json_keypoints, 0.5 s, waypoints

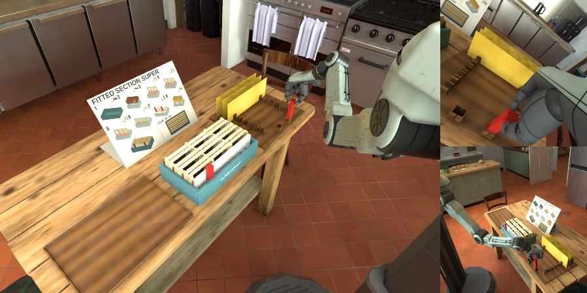R 741 -234 140, 3 2 -100, 89 46 3, 14, tips 19 33 148, 21 79 150, 8 52 90, -13 48 79. Base. Camera -170 447 871, 68 -25 -69, -32 -95 2
{"arm": {"points": [737.5, -236.1, 259.9, 725.9, -241.5, 139.4, 755.6, -225.9, 140.5], "thumb": [19.4, 33.2, 148.5], "index": [20.6, 79.5, 150.4], "middle": [7.9, 52.2, 89.7], "ring": [-13.3, 48.3, 79.4]}, "base": [0.0, 0.0, 0.000]}

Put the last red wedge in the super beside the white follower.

{"arm": {"points": [737.6, -236.1, 255.8, 727.6, -240.8, 135.4, 754.4, -226.8, 136.4], "thumb": [19.4, 36.2, 148.5], "index": [20.6, 75.0, 150.4], "middle": [7.8, 52.2, 89.0], "ring": [-13.3, 48.3, 78.6]}}
